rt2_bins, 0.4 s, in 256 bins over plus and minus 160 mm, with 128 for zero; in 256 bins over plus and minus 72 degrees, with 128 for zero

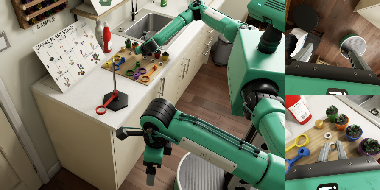R 679 -442 61, 52 -57 -63, -74 -68 0, 24. L 436 546 335, 0 0 -100, 0 -100 0, 110. Base. Camera 415 933 979, 11 -72 -69, -98 -18 3

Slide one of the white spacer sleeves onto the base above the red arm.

0 134 190 187 128 128 148 255 128 128 128 128 128 128 0 128 128 128
